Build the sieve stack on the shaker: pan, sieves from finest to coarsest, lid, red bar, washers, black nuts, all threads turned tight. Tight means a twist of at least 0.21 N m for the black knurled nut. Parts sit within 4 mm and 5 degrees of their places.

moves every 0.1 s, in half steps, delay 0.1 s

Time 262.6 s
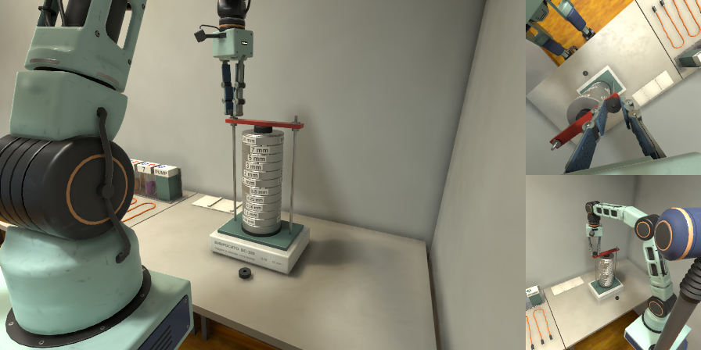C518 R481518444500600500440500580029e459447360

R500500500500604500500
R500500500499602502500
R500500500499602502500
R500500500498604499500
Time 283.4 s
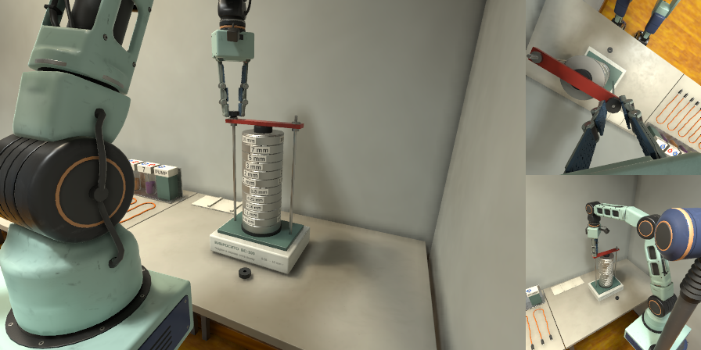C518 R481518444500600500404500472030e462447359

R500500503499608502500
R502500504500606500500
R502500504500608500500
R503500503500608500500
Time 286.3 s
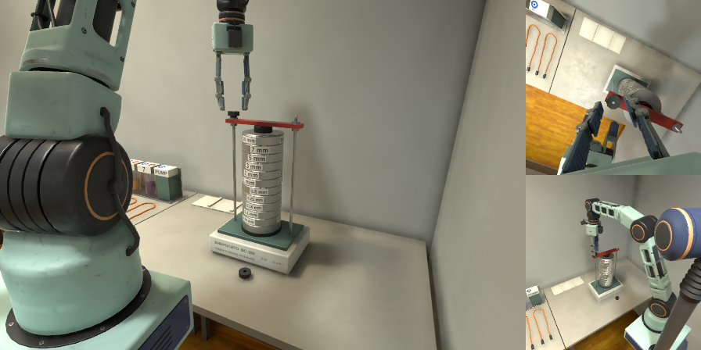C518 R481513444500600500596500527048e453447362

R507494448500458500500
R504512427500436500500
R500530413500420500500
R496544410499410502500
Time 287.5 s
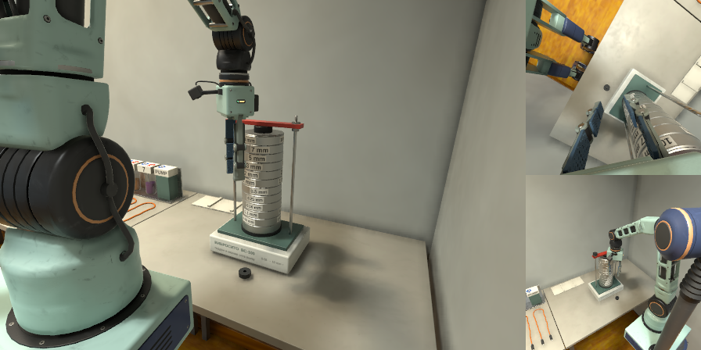C518 R485552408500600500455500589048e452440338

R517606483500418500500
R516604482501420498500
R514604483501418498500
R512604486500418500500
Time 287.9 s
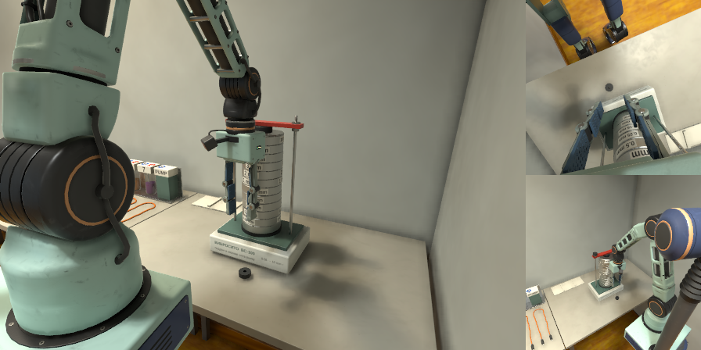C518 R488575404500600500411500546048e458443349

R510604488500424500500
R509598489503436500500
R505582491501460498500
R504562495500482500500
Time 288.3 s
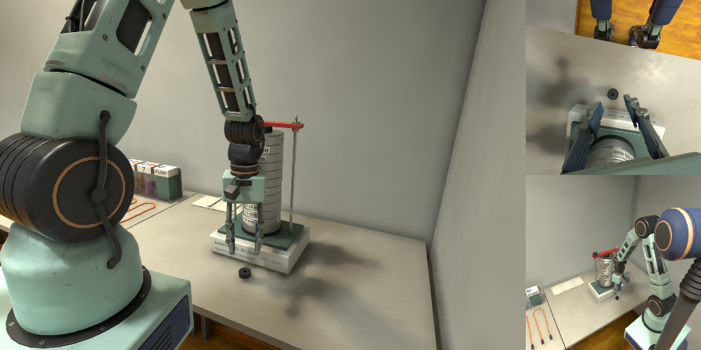C518 R490598402500600500400500495048e469450363

R500534500
R502514501
R500504500
hold
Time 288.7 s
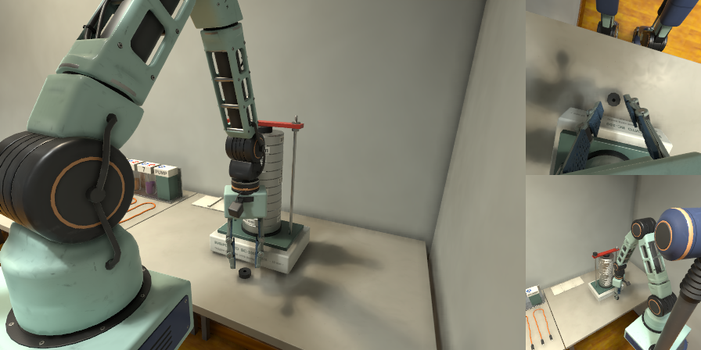C518 R490605402500600500400500491048e473456369

hold
hold
R500514500
R500528500
R500528500
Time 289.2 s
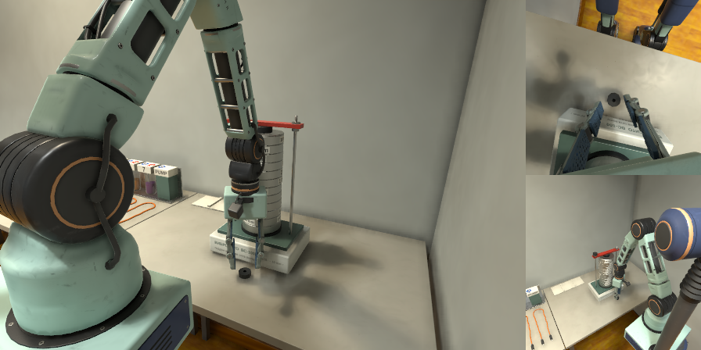C518 R490606402500600500400500491048e474456370

R500518500
R498514499
R500512500
hold
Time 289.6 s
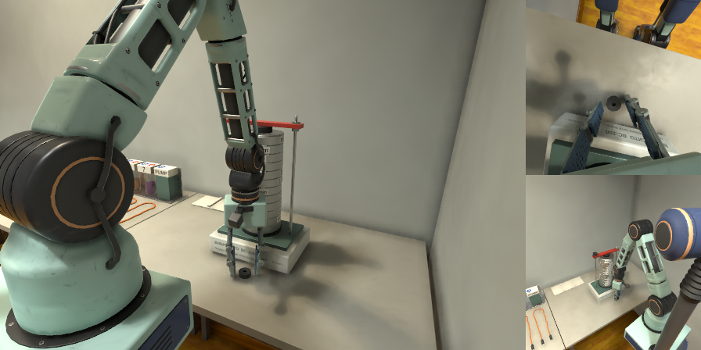C518 R490610402500600500400500491048e475459374

R500502500
R500500500501500498472
hold
R500500500500500500500
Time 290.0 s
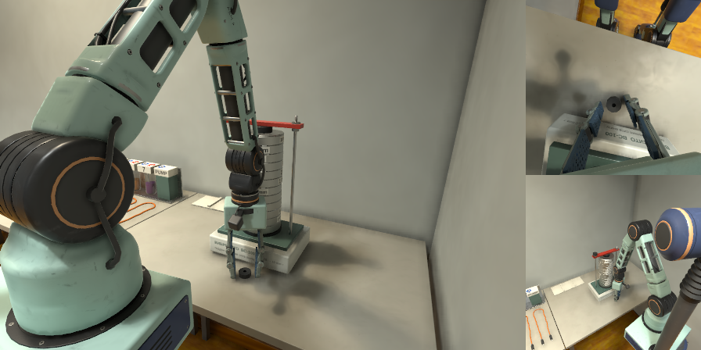C518 R490611402500600500400500491046e476460374

hold
hold
hold
hold
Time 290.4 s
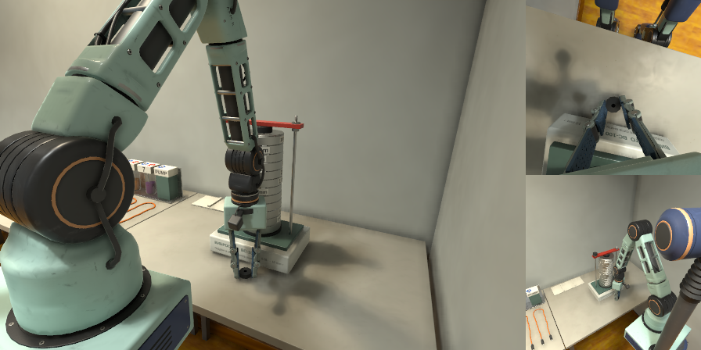C518 R490611402500600500400500491029e476460374

hold
R500476500
R501450498500494500500
R505422494500476500500
R511404493499456502500
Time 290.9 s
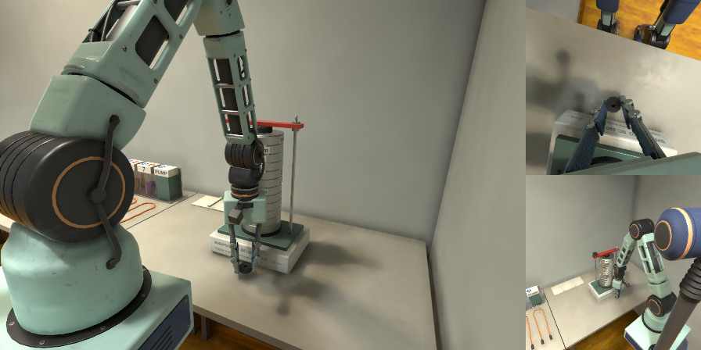C518 R490606402500600500401500489029e474456370

R517394496499442502500
R524394502499432502500
R526392509500426500500
R528392513500424500500
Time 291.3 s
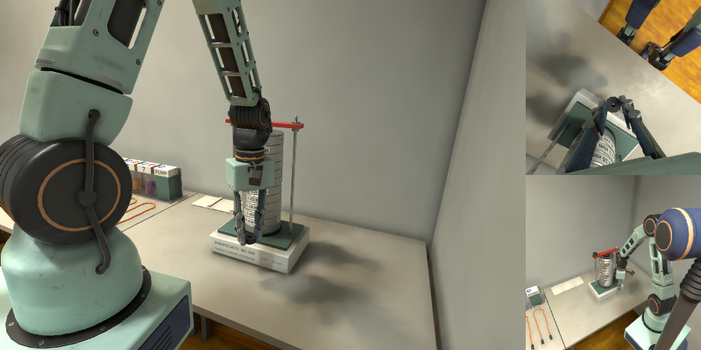C518 R494584401500600500413500450029e469446352

R530394515499424502500
R531394516499424502500
R531394516500424500500
R528396519500424500500
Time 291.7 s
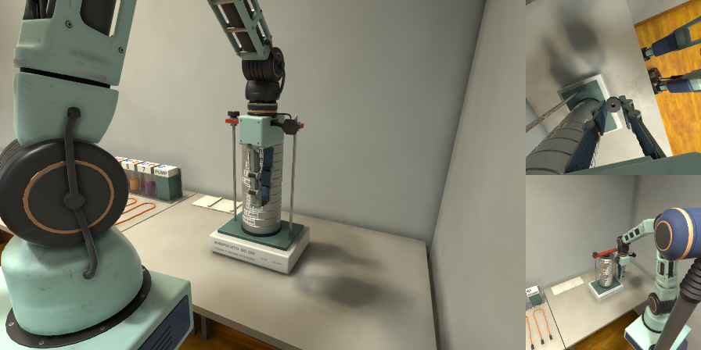C518 R500561404500600500454500411029e464442341

R530394523500424500500
R530396526500424500500
R529396528502422501500
R531400532499422502500
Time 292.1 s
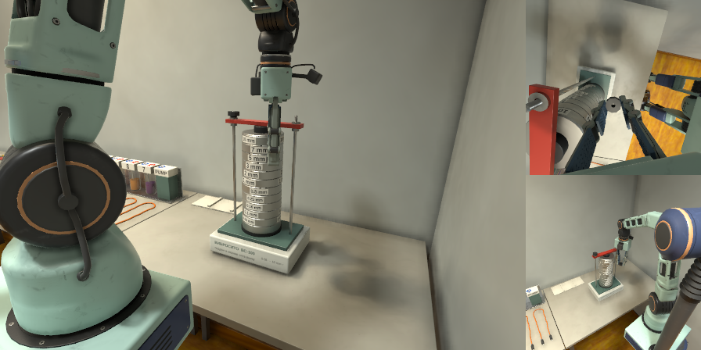C518 R507538408501600500510500400029e462441338

R531408540499424502500
R532420546500430500500
R526440541502444501500
R518464534502460501500
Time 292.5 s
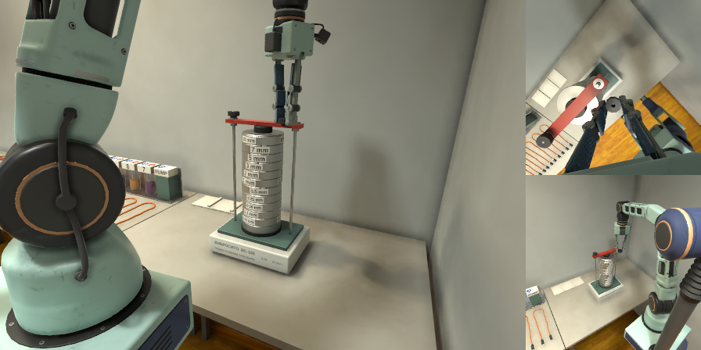C518 R513517416500600499561499421029e468443342

R510484519500478500500
hold
hold
hold
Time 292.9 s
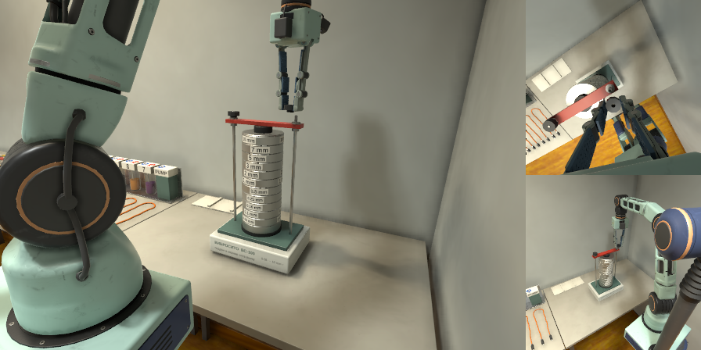C518 R516512420500600499575500434029e472445346

R502502501
hold
hold
hold
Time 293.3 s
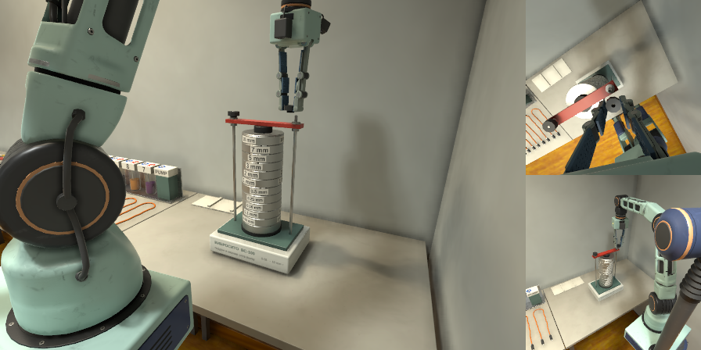C518 R516512420500600500575500434029e472445346

R507500511
R516502519
R517504520
R514506517
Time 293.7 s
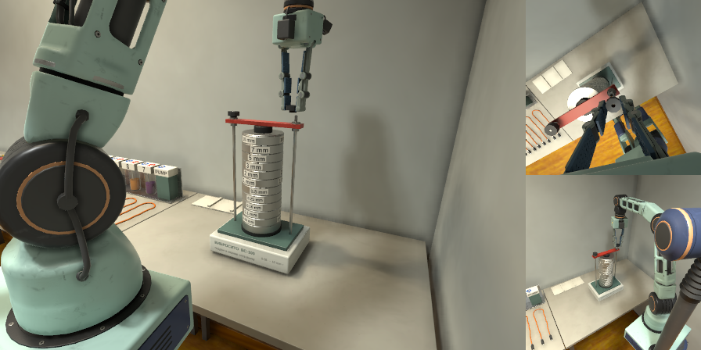C518 R518512423500600499575500434029e474446348

R509504511501500498500
R506506508
R503512503
R502518501
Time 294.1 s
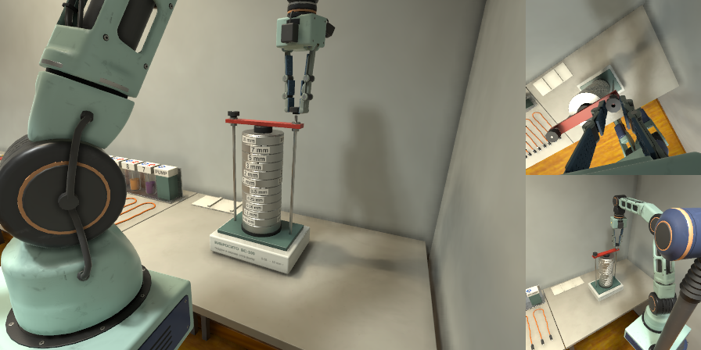C518 R520514425500600500575500434029e476448350

R500512500
hold
hold
R500500500
R500502500
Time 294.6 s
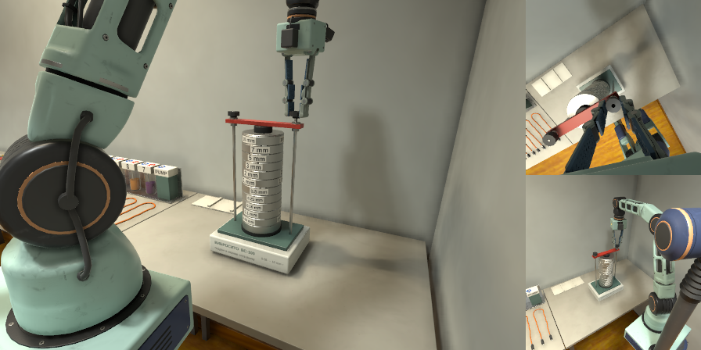C518 R520516425500600500575500434029e476447350

R500508500
R500514500500508500500
R500510500500544500500
R500508500500582500500
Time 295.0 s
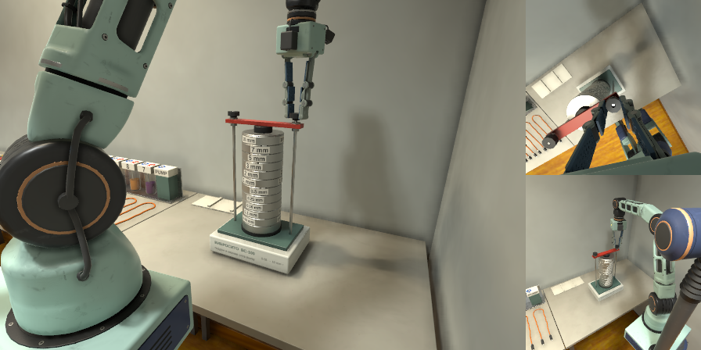C518 R520517425500600500570500429029e476447350

R500508500499600502500
R500508500499604502500
R499508502500604500500
R499508502500604500500
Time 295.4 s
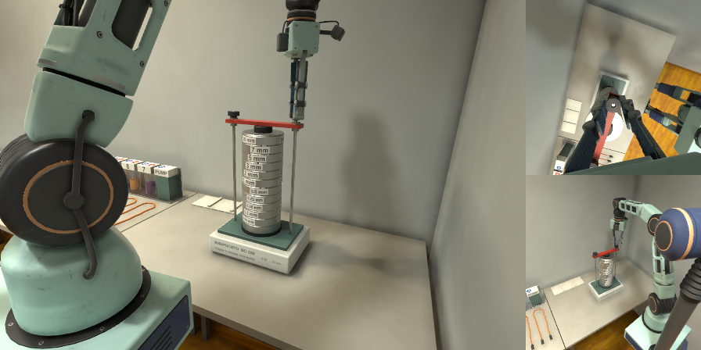C518 R520517425500600500504500400029e474447351

R499508502499604502500
R499508502499604502500
R499508502500604500500
R500508503499604502500
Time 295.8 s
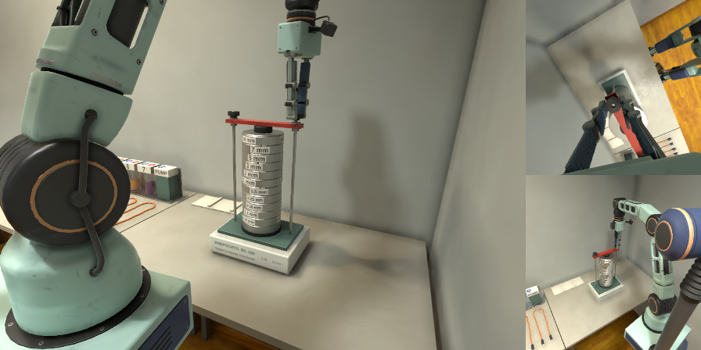C518 R520517425501600500432501427029e472447352

R500508503499606502500
R500508503500604500500
R500508503500604500500
R500508503500604500500
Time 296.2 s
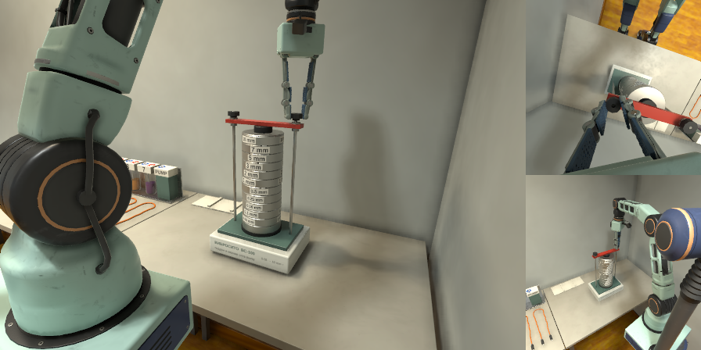C518 R520517425500600500400500496029e470447354

R500508503500606500500
R500508503500606500500
R500508503500604500500
R500508503500604500500
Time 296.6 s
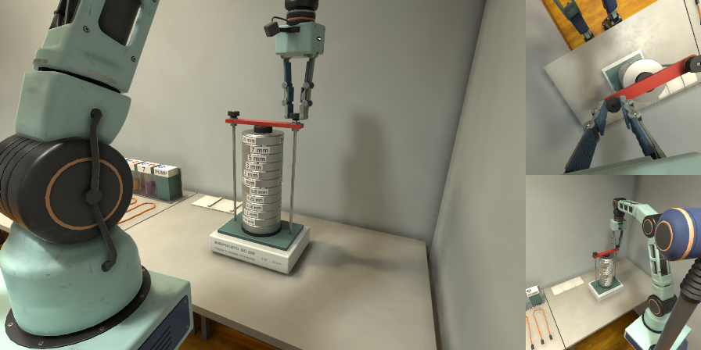C518 R520517425500600500427500568029e468447355

R500508503500606500500
R500508503500604500500
R500508503500604500500
R500508503500604500500
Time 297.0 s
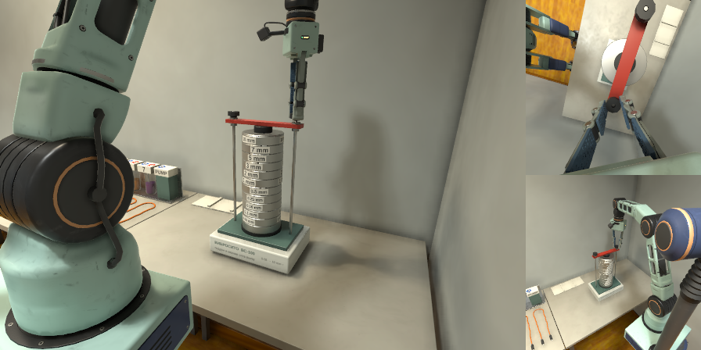C518 R520517425500600500497500600029e466447357

R500506503500604500500
R500506503500604500500
R500506503500604500500
R500506503500606500500
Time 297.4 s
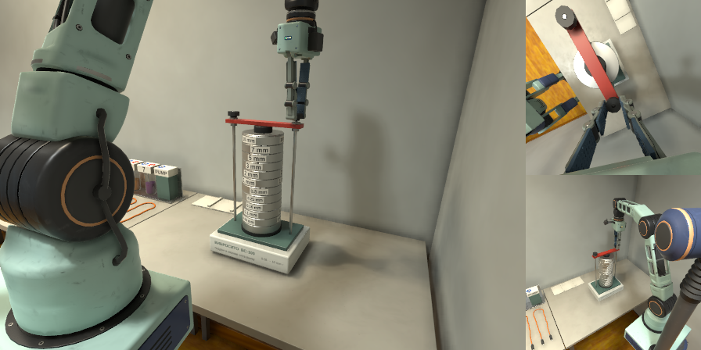C518 R520517425500600500568500573029e464447358

R499506502500604500500
R499506502500604500500
R499506502500606500500
R499506502500602500500
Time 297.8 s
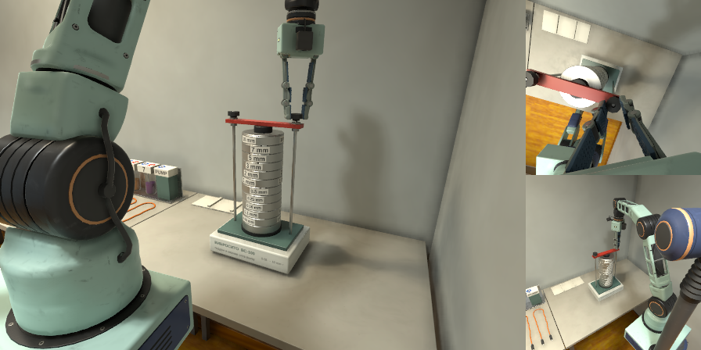C518 R520517425500600500600500503029e462447360

R499506502500586500500
R499506502500568500500e497500500
R499506502498540499500
hold
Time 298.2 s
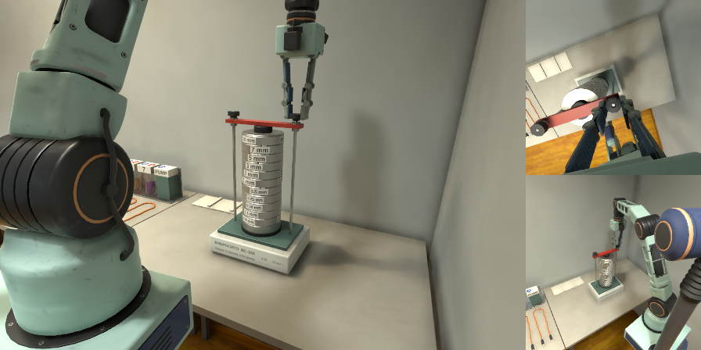C518 R520517425500600500585500447029e461448361

hold
R499506502500502500514
hold
hold
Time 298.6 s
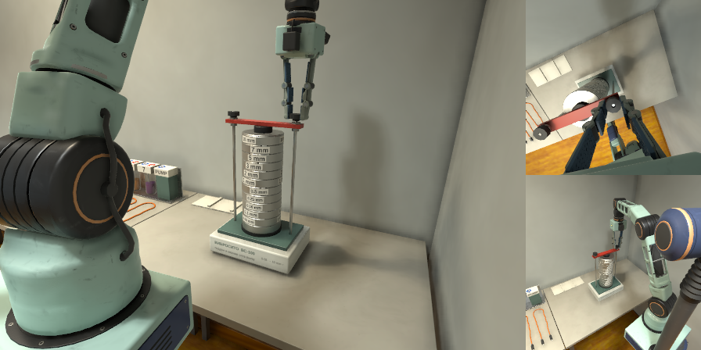C518 R520518425500600500583501445033e461448361

hold
R500500500500492500500
R500498500500456500500
R500496500500418500500
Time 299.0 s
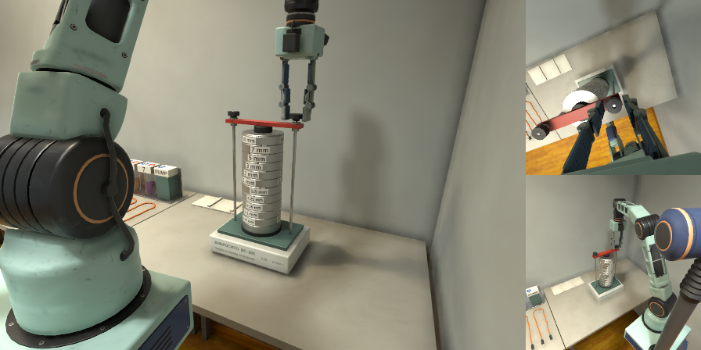C518 R520518425500600500587500451043e461448361

R501496498500400500500
R501496498500398500500
R500498500500398500500
R500500500500398500500
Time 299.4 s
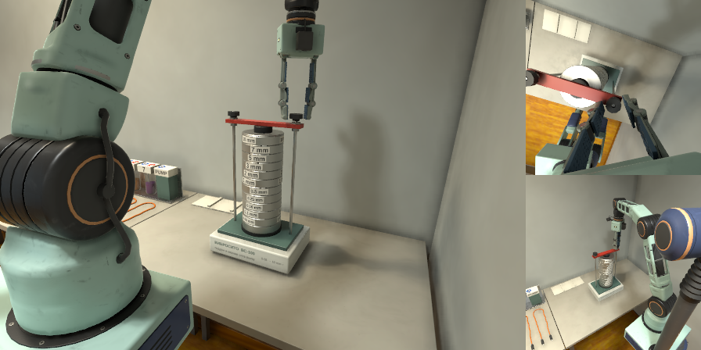C518 R520517425500600500597500523043e463447359

R500500500500398500500
R501500498500396500500
R501502498500396500500
R500502500500398500500
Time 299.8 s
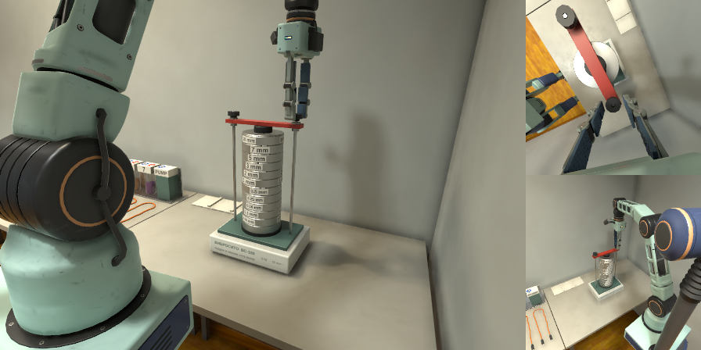C518 R520517425500600500552500585043e465447358

R500500500500396500500
R500500500500396500500
R500500500499398502500
R500500500499396502500
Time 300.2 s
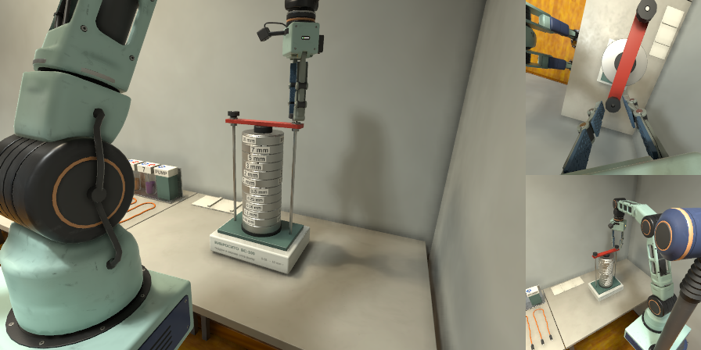C518 R520517425500600500476500597043e467447356

R502500501500396500500
R500500500500396500500
R500500500500398500500
R501500498500398500500
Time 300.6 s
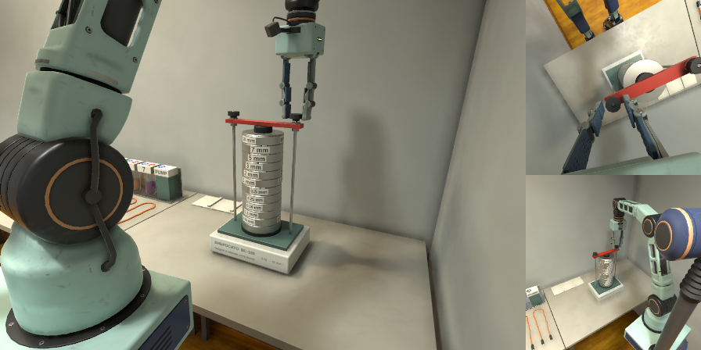C518 R520517425500600500414500551043e469447355

R500500500500396500500
R500500500500396500500
R500500500500396500500
R500500500502398501500
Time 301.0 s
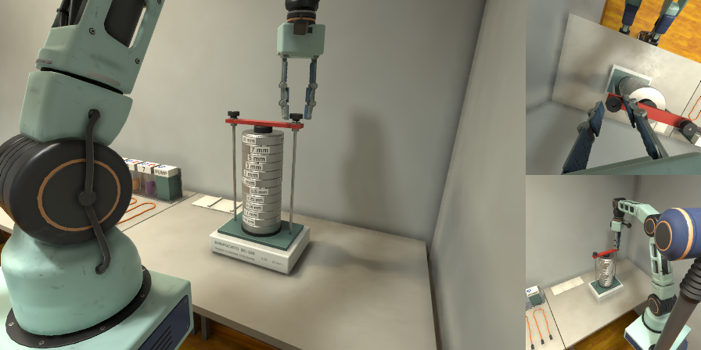C518 R520517425501600500403500474043e471447354

R500500500500398500500
R501502498500400500500
R500500500500416500500
R500500500500440500500
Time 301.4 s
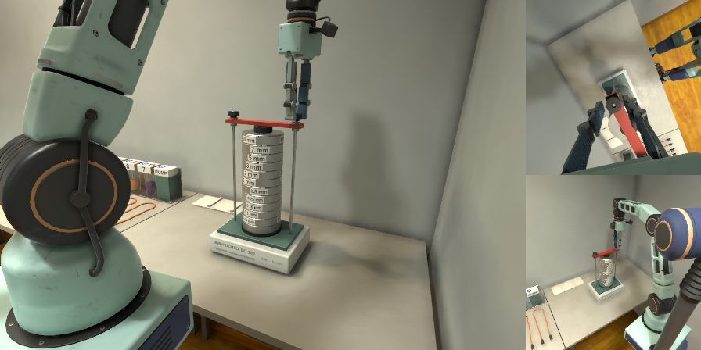C518 R520517425500600500447500415043e472447352

R500500500500468500500
R500500500500490500500
hold
R500500500500500500477
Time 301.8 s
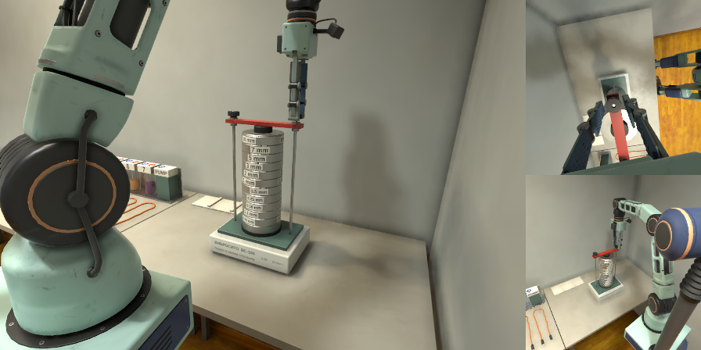C518 R520517425500600500466500406043e473447352

hold
hold
hold
hold
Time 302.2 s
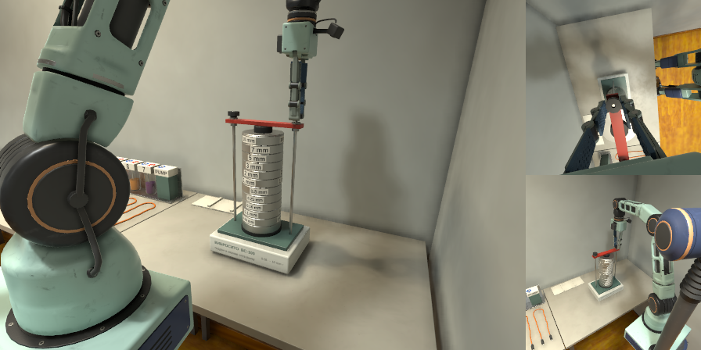C518 R520517425500600500466500406031e473447352

hold
R499500502500508500500
R499500502500544500500
R499500502500582500500
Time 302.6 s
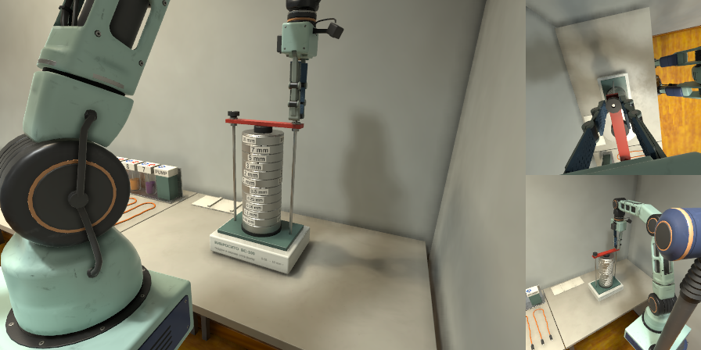C518 R520517425500600500459500409030e473447352

R499500502500598500500
R500500503500602500500
R500500503500604500500
R500500503500602500500
